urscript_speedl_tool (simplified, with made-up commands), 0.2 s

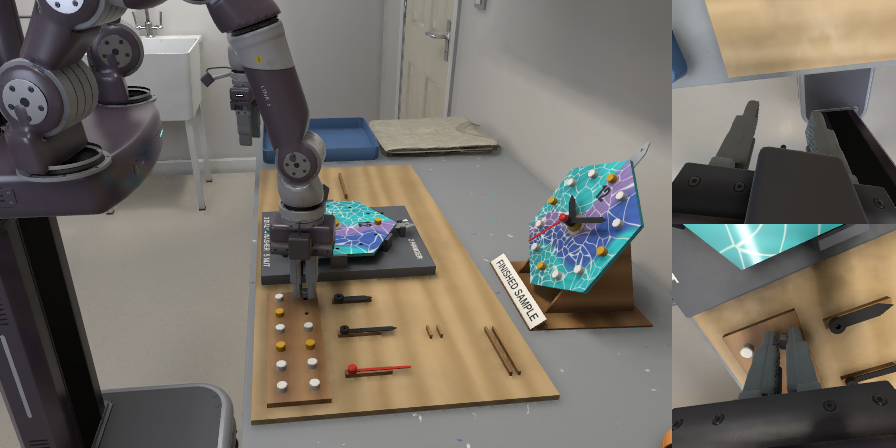R -48 491 732, 0 100 1, 100 0 -8, 12. L -200 400 1229, 0 100 0, -19 0 -98, 51. Base. Camera 530, 0 46 89, 100 0 0

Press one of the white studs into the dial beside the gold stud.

right: speedl(in_tool([0.027, 0.022, -0.096, 0.00, 0.00, 0.00]), a=5)
right: rq_move(255)
left: speedl(in_tool([0.000, 0.000, 0.000, 0.00, 0.00, 0.00]), a=5)
left: rq_move(118)
set_base([0.000, 0.000, 0.00])
